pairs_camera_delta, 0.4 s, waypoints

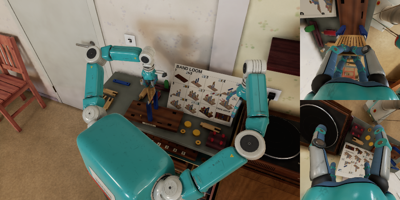R 412 27 993, 8 69 72, -69 -49 54, 126, tips 0 -73 123, 72 0 123, 0 72 123, -72 0 123. L 3 -83 1255, 8 64 76, 38 69 -62, 5, tips 0 9 121, 9 0 122, 0 -9 121, -9 0 122. Base. Camera 1125, -8 -69 -72

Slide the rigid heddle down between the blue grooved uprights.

R: thumb thumb_x=+0 thumb_y=+0 thumb_z=+0 | L: position x=+4 y=+44 z=+45 rotation rx=+0.4 ry=-0.2 rz=+0.1 grip=-5 thumb thumb_x=+0 thumb_y=-16 thumb_z=-11 index index_x=-25 index_y=+3 index_z=-19 middle middle_x=+0 middle_y=+20 middle_z=-13 ring ring_x=+23 ring_y=+3 ring_z=-17
